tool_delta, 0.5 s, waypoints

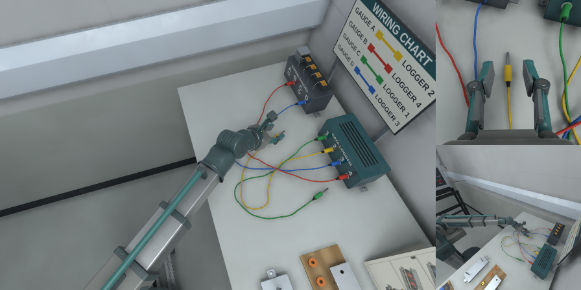R 168 742 433, 66 58 49, 60 0 -80, 40. Base. Camera 804, -3 89 46, 100 4 0

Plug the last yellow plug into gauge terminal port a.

R471499532499500501488 B500500500
